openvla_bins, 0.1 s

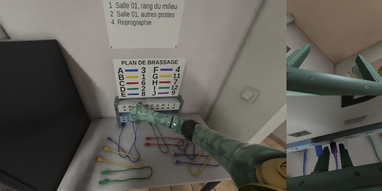R -43 196 732, -4 49 87, 100 -3 6, 24. L -390 181 21, 13 -87 -47, 78 39 -50, 110. Base. Head -25 32. Camera 1466, 0 -85 -53

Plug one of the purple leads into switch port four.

129 125 120 128 128 128 55 128 128 128 128 128 128 255 128 128 128 128 128
